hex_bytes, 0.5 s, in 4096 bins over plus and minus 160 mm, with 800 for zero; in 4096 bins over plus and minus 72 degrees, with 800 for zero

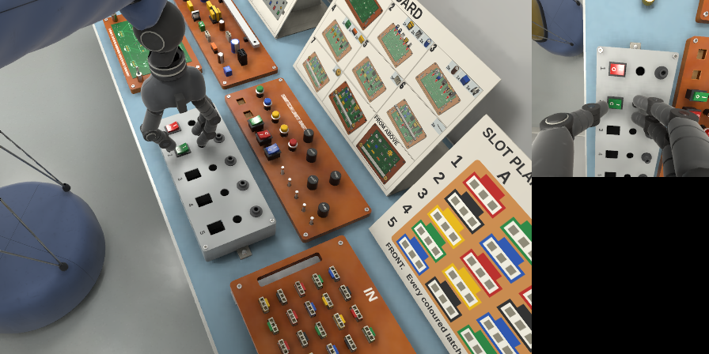R -157 695 563, 0 100 0, 91 0 42, 38, tips 0 -31 177, 15 30 178, -15 30 178. Base. Camera 779, 1 83 56, 100 -1 0

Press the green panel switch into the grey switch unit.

7FB8D18A97FA80D800BFC800800800800800800800800800800800800
